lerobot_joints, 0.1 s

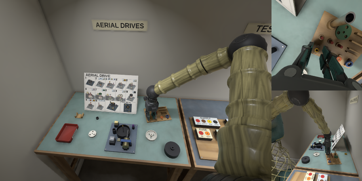R joints 116 55 25 107 -86 -45 -126, 643 -432 864, 0 0 -100, -20 -98 0, 30. Torso joints 774. Base. Head -28 39. Camera 126 -40 1633, 69 -36 -64, -46 -89 0
{"j1.pos": 116.4, "j2.pos": 54.5, "j3.pos": 25.2, "j4.pos": 107.4, "j5.pos": -85.7, "j6.pos": -45.3, "j7.pos": -126.3, "grip.pos": 27, "t1.pos": 774.1, "forward.pos": 0.0, "left.pos": 0.0, "turn_left.pos": 0.0, "pan.pos": -27.5, "tilt.pos": 39.4}

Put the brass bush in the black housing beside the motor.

{"j1.pos": 115.4, "j2.pos": 54.1, "j3.pos": 25.0, "j4.pos": 106.9, "j5.pos": -86.2, "j6.pos": -44.2, "j7.pos": -125.9, "grip.pos": 27, "t1.pos": 774.1, "forward.pos": 0.1, "left.pos": 0.0, "turn_left.pos": 0.0, "pan.pos": -27.5, "tilt.pos": 39.4}
